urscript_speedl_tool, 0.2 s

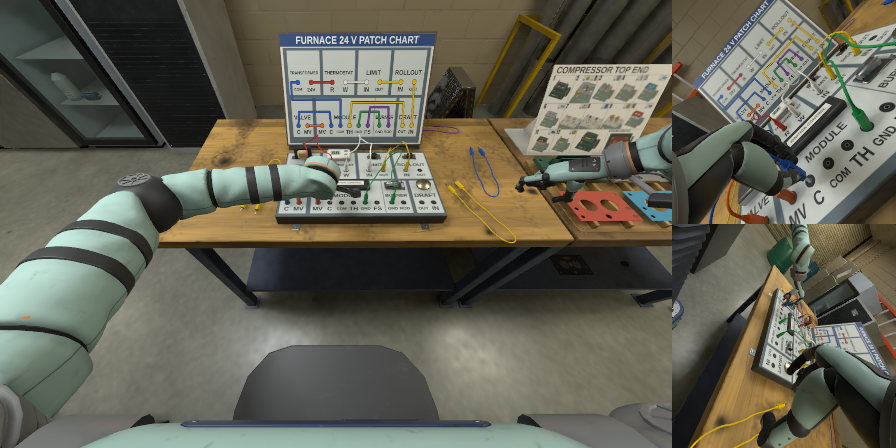R 447 371 344, 6 99 14, -91 0 43, 36, tips 13 6 95, 13 73 95, 6 36 62. L -16 477 459, 3 99 13, 0 13 -99, 5, tips 13 -30 104, 20 -46 105, 5 -48 105. Base. Head 0 49. Camera 572, 0 81 58, 100 0 0

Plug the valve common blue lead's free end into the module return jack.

speedl(in_tool([0.000, 0.000, 0.000, 0.00, 0.00, 0.00]), a=5) # right
rq_move(140) # right
set_thumb([0.000, 0.000, 0.000]) # right
set_index([0.000, 0.000, 0.000]) # right
set_middle([0.000, 0.000, 0.000]) # right
speedl(in_tool([-0.017, -0.016, 0.029, 0.00, 0.00, 0.00]), a=5) # left
rq_move(255) # left
set_thumb([0.000, 0.000, 0.000]) # left
set_index([0.000, 0.000, 0.000]) # left
set_middle([0.000, 0.000, 0.000]) # left
set_base([0.000, 0.000, 0.00])
set_head([0.00, 0.00])
